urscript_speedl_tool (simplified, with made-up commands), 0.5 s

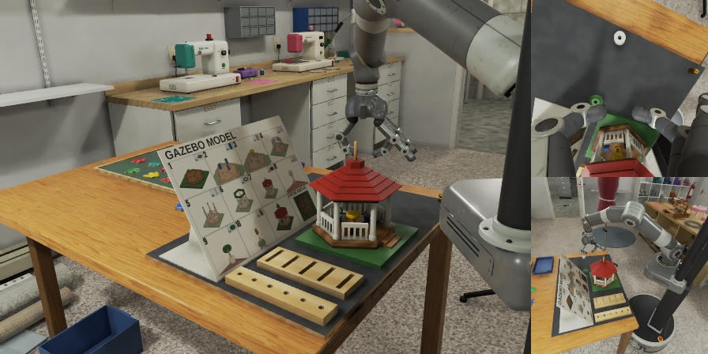R 267 372 1227, 2 100 3, 94 -1 -34, 38, tips 0 -32 158, 30 125 157, 0 30 160, -30 125 157. Base. Camera 527, -1 33 94, 100 4 0

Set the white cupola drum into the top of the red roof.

speedl(in_tool([0.195, -0.008, 0.135, -0.03, -0.07, 0.65]), a=5)
rq_move(191)
set_thumb([0.000, 0.000, 0.000])
set_index([0.000, 0.000, 0.000])
set_middle([0.000, 0.000, 0.000])
set_ring([0.000, 0.000, 0.000])
set_base([0.000, 0.000, 0.000])
